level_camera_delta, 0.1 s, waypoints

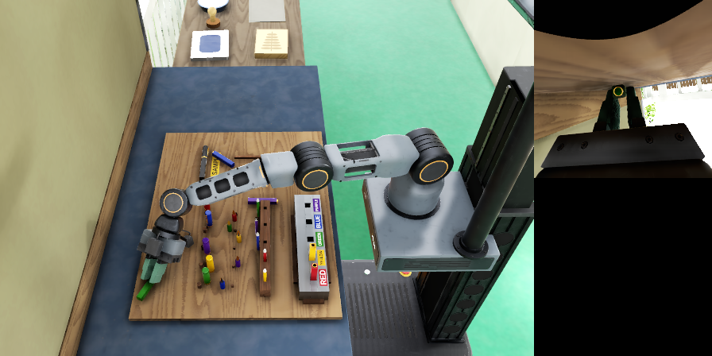R -292 1052 660, -33 63 -70, 91 0 -42, 14. Base. Camera 1088, -1 73 68, 100 1 0

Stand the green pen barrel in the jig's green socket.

R500493500500500499496 B500500500
